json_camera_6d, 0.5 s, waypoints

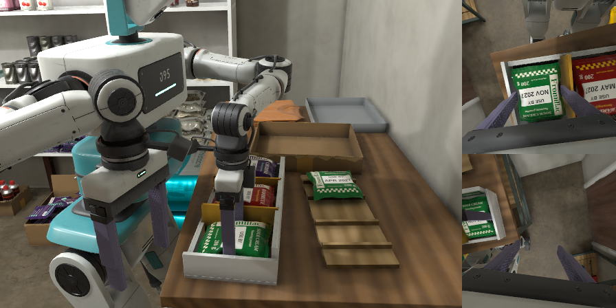R -139 161 615, 3 91 41, -44 38 -81, 97. L 6 172 849, 2 91 41, 15 -40 90, 113. Base. Camera 560, -3 -91 -40
{"right": {"position": [-0.139, 0.161, 0.615], "rotation": [0.896, 0.154, -0.417, -0.444, 0.376, -0.813], "gripper": 0.097}, "left": {"position": [0.006, 0.172, 0.849], "rotation": [-0.988, -0.042, 0.149, 0.153, -0.404, 0.902], "gripper": 0.113}, "base": [0.000, 0.000, 0.000]}

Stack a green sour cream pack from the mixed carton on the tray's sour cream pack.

{"right": {"position": [-0.139, 0.162, 0.615], "rotation": [0.896, 0.155, -0.417, -0.444, 0.376, -0.813], "gripper": 0.097}, "left": {"position": [0.006, 0.162, 0.845], "rotation": [-0.988, -0.040, 0.150, 0.153, -0.402, 0.903], "gripper": 0.107}, "base": [0.000, 0.000, 0.000]}
